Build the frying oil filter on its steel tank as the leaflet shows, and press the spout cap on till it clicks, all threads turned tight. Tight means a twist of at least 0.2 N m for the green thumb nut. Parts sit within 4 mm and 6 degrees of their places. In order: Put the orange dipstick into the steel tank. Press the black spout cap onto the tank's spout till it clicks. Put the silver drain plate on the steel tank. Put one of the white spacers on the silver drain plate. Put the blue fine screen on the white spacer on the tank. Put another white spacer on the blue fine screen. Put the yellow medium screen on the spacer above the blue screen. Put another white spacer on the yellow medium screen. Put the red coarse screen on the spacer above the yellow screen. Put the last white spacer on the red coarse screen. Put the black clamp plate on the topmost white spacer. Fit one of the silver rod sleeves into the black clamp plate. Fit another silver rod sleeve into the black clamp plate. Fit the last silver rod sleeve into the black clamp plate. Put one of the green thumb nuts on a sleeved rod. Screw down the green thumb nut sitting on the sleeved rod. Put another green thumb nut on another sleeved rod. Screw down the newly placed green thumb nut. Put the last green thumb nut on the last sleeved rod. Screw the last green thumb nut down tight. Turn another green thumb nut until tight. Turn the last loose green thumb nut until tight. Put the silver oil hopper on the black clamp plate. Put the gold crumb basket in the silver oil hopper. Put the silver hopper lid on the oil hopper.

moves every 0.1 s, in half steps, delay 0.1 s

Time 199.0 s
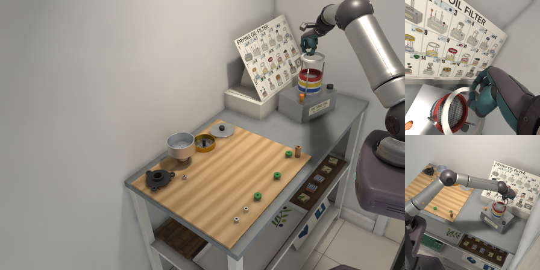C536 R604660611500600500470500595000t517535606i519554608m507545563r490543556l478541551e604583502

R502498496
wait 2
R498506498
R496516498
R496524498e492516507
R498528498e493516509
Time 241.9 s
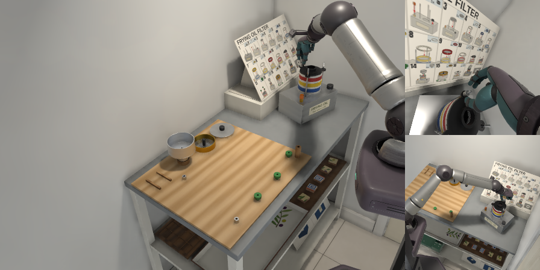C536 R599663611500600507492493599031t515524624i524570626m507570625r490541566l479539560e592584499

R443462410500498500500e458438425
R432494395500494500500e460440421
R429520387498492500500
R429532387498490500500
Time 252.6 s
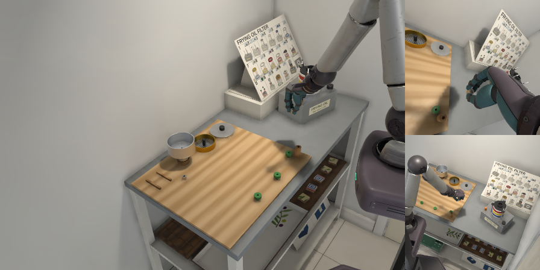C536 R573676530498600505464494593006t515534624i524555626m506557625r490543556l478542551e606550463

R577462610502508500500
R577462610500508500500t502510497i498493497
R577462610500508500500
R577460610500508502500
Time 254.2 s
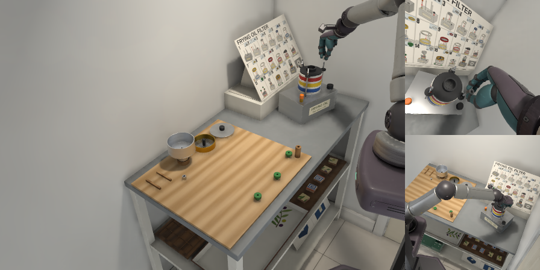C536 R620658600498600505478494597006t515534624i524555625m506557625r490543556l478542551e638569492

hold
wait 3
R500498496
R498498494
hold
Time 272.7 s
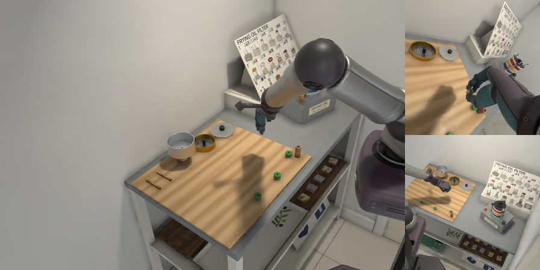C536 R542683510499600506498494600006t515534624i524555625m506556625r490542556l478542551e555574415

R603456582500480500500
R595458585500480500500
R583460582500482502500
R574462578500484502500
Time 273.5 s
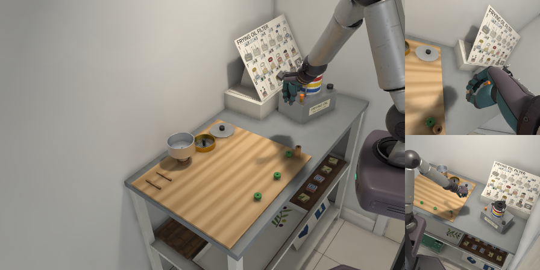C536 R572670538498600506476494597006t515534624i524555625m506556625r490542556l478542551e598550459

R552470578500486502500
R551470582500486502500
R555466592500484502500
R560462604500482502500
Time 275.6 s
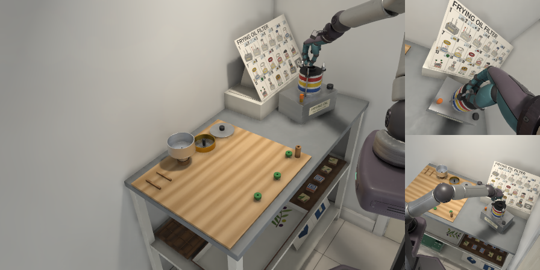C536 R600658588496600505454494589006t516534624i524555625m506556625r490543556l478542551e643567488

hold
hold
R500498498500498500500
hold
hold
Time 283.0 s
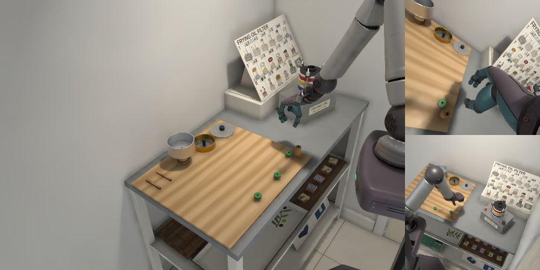C536 R569691523499600501435499576036t515521624i524573626m506573625r490540566l479539559e617559482

R496600454
R498584474498496500500
R501552488500498500500
R502524496
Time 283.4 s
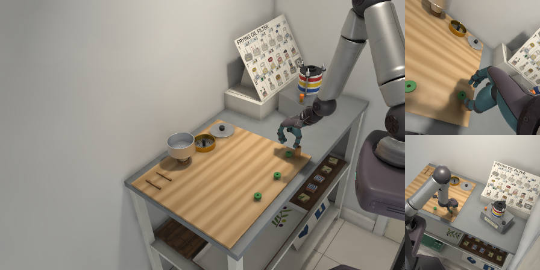C536 R568708514500600500432500574036t515521624i524573626m506573625r490540566l479539559e609571494

R502506498
hold
hold
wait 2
R502498500
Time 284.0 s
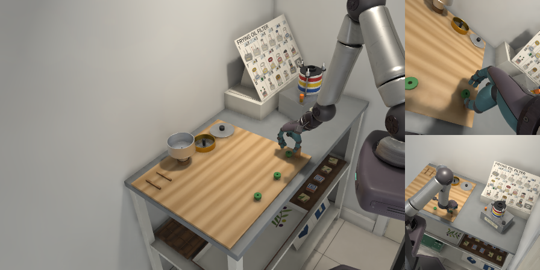C536 R568711514500600500432500573036t515521624i524573626m506573625r490540566l479539559e608574496

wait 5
R504516498
R504530498
R504536498
R502530500
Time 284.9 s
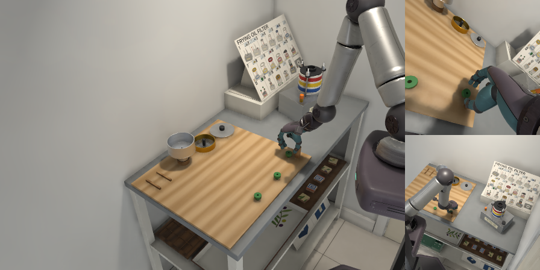C536 R568713513500600500432500573036t515521624i524573626m506573625r490540566l479539559e608576498

R502522500
R502516500
R502510500
R502504498
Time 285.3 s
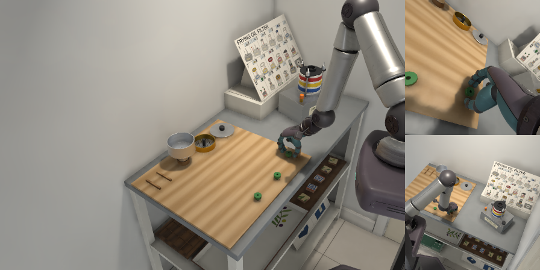C536 R568718514500600500432500573036t515521624i524573626m506573625r490540566l479539559e607581501

hold
Rt500505500i500494500m500495500
hold
Ri500494500m500495500
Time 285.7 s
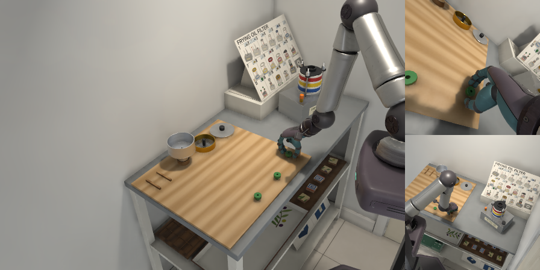C536 R568719514500600500432500573034t515522624i524571626m506572625r490540566l479539559e607581501

Rt500503500i500494500m500495500
Rt500503500i500494500m500495500
Rt500503500i500494500m500495500
Rt500499500i500498499m500495500
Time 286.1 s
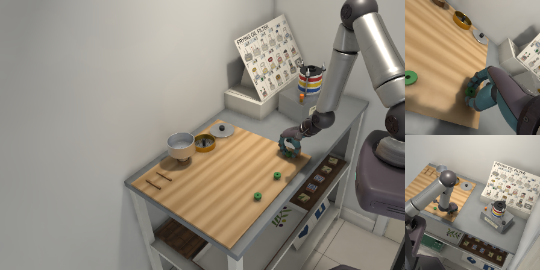C536 R568719514500600500432500573022t515527624i524563626m506565625r490540566l479539559e607581501

Rt500501500i499497499m500499500
Rt501508498i499495498m500498498r500500499l500500499
Rt502516496i499493498m500496497r500500497l500500498
Rt502519495i498491498m500493497l501500497
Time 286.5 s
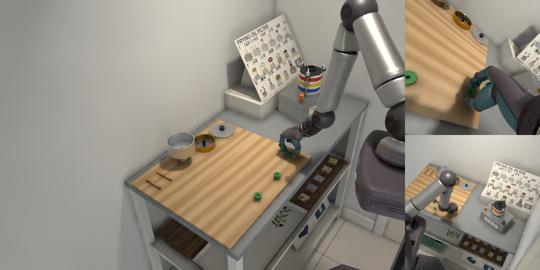C536 R568719514500600500432500573020t515526624i524561625m506562625r490540566l479539559e607581501

R500494498i498491497r500500497
R500488498i498490497r500500497l501501497
R500482498i498489496r500500497
R502476498t501511497i499492497m499496498r500500497l500500498
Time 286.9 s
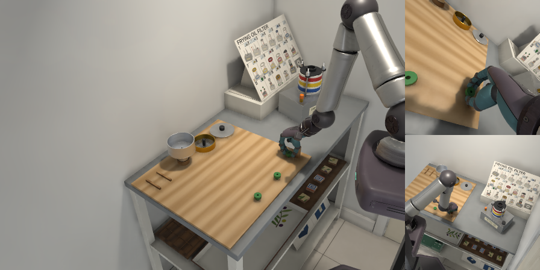C536 R568718514500600500432500573018t515528624i524562626m507562625r490540562l479539556e607580501

R502468500r500500497l500500498
R502466500t501512497i499493498l500500498
R502474500m500496499r500501497l500501498
R502486498
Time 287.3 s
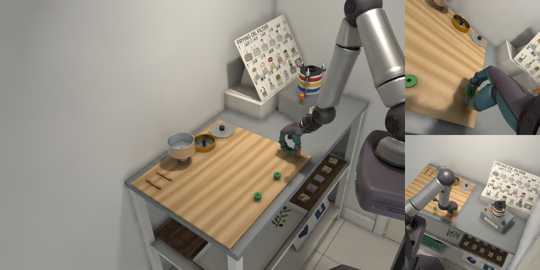C536 R568713514500600500432500573019t515527624i524561625m506562625r490540559l479540553e608576498

hold
Rr499501499l500501499
hold
hold
R501470508r500502499
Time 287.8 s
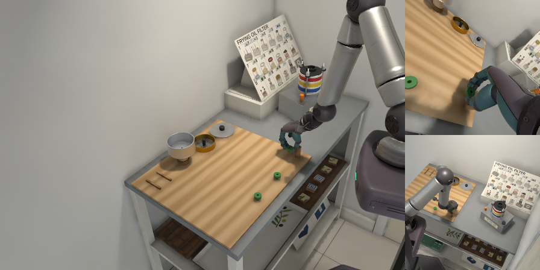C536 R568712514500600500432500573019t515528624i524562626m506562625r490542556l478541551e608574497

R502442520500502500500
R504418546500506500500
R507414570500508500500
R509418594500512500500
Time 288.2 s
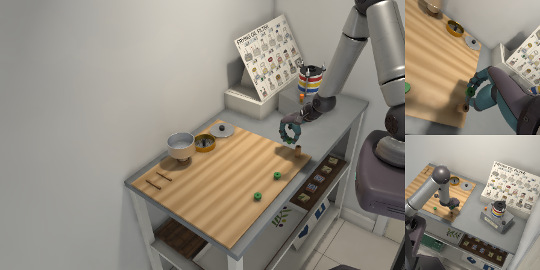C536 R569701520500600500434500575019t515528624i524562626m506562625r490543556l478541551e613565489

R510424606500516500500
R509430612500518500500
R509434614500520500500
R513436615500520500500
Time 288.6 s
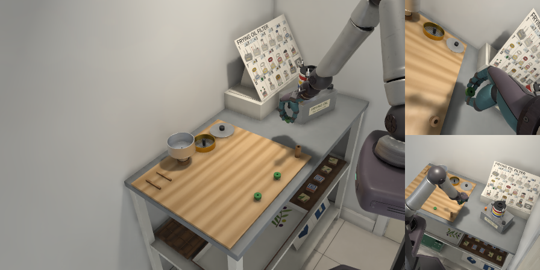C536 R570688539500600500442500581019t515528624i524562626m506562625r490543556l478541551e617561484

R517438613500520500500
R523438613502518500500
R527436610502518500500
R533436610502518500500
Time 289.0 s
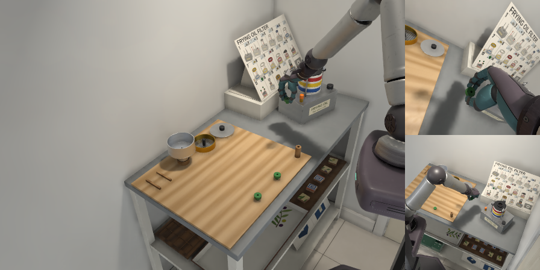C536 R573678559500600500451500587019t515528624i524562626m506562625r490543556l478541551e618561484

R536436608502520500500
R542436607502520500500
R546436605500520500500
R552436602500518502500
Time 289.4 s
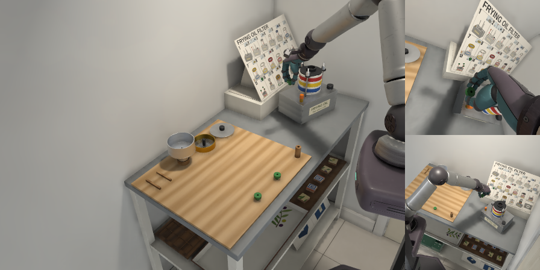C536 R579668576500600500461500592019t515528624i524562626m506562625r490543556l478541551e617562486

R556436600500518500500
R560436598502520500500
R560440598502520500500
R562450600502516500500
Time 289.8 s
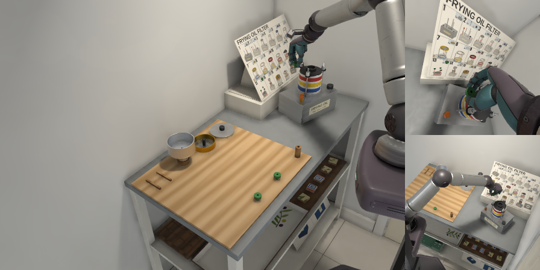C536 R590657596500600500473500596019t515528624i524562626m506562625r490543556l478541551e618567492

R562466598502514500500
R552496576
R534522552t502513497i498492498m500495498
R518526523
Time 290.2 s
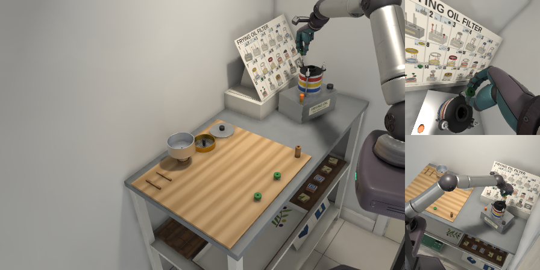C536 R599654609500600500479500598019t515528624i524562626m506562625r490543556l478541551e620575498

R507516508
hold
hold
hold
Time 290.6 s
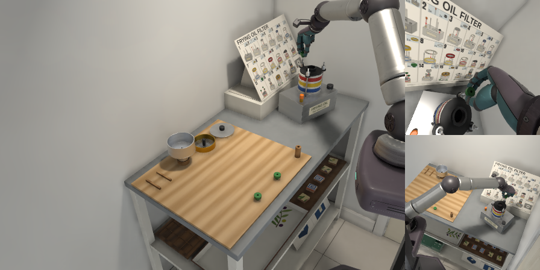C536 R600657612500600500479500598019t515528624i524562626m506562625r490543556l478541551e621579501

hold
hold
hold
hold
hold
R500496496
hold
hold
R502496496
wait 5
R500500498t500512497i499491497
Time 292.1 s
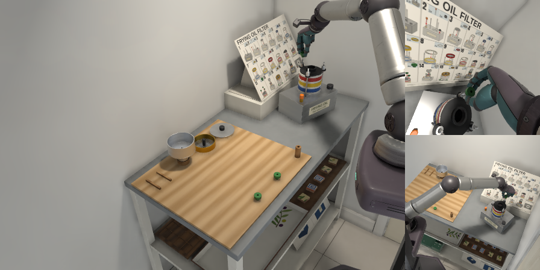C536 R600657611500600500479500598019t515528624i524562626m506562625r490543556l478541551e621578501

R500502498
R500508496
R500512496
R502514496
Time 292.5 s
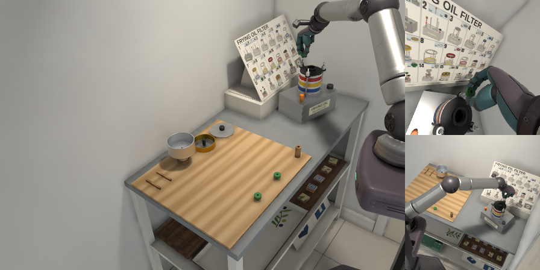C536 R600658612500600500479500598019t514528624i524561626m506562625r490543556l478541551e620579501

R502514498
R502512498t502513497i499493498
R502508496
R502504496
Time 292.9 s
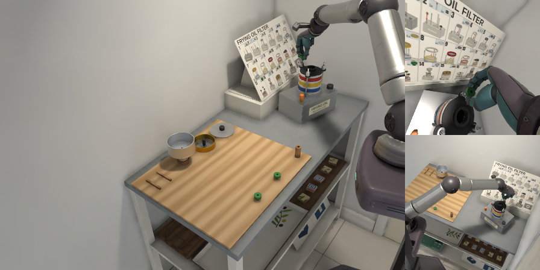C536 R600660612500600500479500598019t514528624i524561626m506562625r490543556l478541551e620580502

hold
hold
R500504498
R500508498
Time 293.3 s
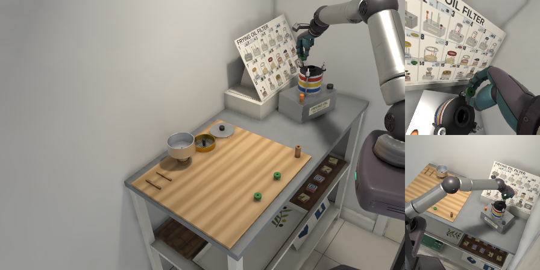C536 R600661611500600500479500598019t514528624i524561626m506562625r490543556l478541551e621580502

R500510496
R502510496
Rt503513496i498492497
hold
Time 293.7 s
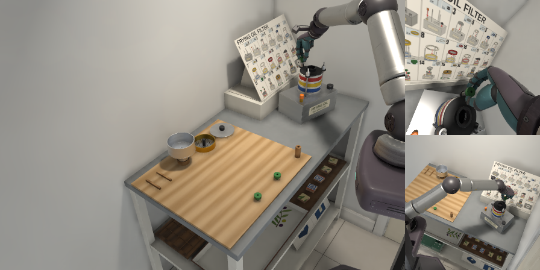C536 R599663611500600500479500598019t514528624i524561626m506562625r490543556l478541551e620580502

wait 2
Rt503514497i499491498
Rm500494498
R502498496498504500500t503515496i498490497
R502500496498510500500t502515496
R502500494498530500500
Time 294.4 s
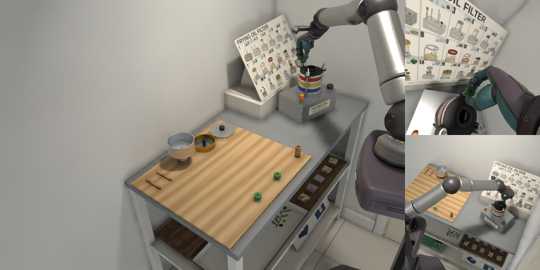C536 R600663611500600500480500598018t515528624i524562626m506563625r490543556l478541551e620580503

R502500494500562500500t503516495m499493497
R502500494500588500500i498489496
R502498494500604498500
R502496496500608498500
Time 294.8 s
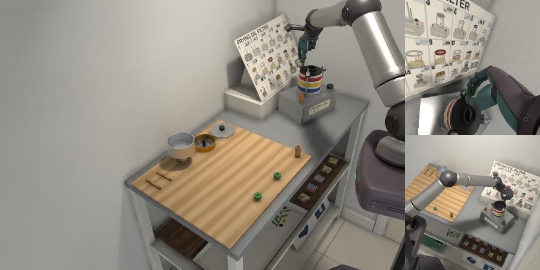C536 R600663611499600499524501597018t515529624i524563626m506563625r490543556l478541551e602581501

R502496496502610498500
R502496496502602498500
R502496496502590498500
R502496496500578498500
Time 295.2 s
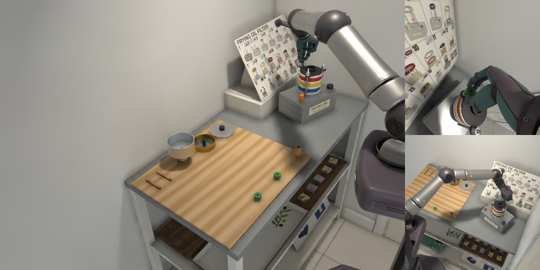C536 R600663611499600500571501570018t516529624i525562626m506562625r490543556l478541551e590591502

R502496496500562498500t501509498i499494498m500496499
R502496494500540498500t500501500i500499500m500499500
R502496496500508500500t500499500i500502500m500502500
R502496496498474500500t501497500i500505500m500504500
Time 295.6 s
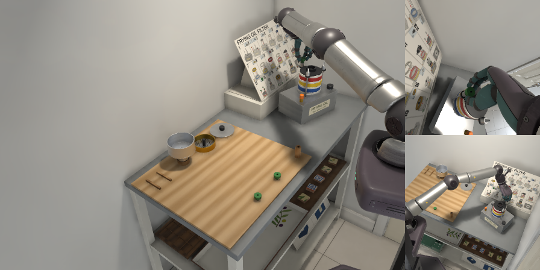C536 R600663611500600500590500543020t515527624i525562626m506562626r490543556l478541551e591607509

R500496496498450500500t501495500i500509500m500507500r500499502l500499501
R500498494500436500500t500496500i499507500r500498504l500499503
R500500496500424500500t499499500i499503500r500497505l501498506
R500500496500400502500t499501500m501501500r500499506
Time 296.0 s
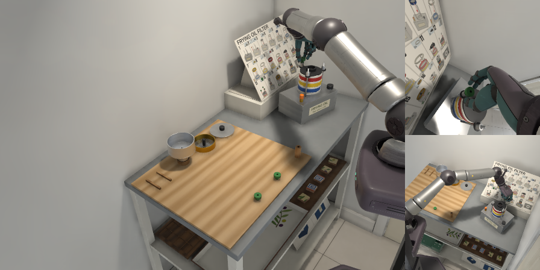C536 R600663611500600499571500571032t515522624i524571626m506569625r490541560l478540554e589594503

R502500496500382502500
R502498496502374502500r500501503l500500502
R500496496502374502500r500500502l500500502
R498494498504376502500
